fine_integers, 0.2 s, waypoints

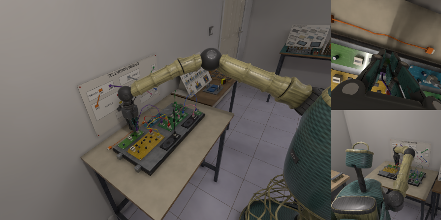R 975 -189 72, -1 0 -100, -43 -90 1, 14. Base. Camera 584 549 718, 20 -81 -55, -98 -20 -7
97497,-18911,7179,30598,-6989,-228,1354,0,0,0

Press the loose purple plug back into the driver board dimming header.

97638,-19024,6970,30578,-6987,-104,1009,3,-1,2
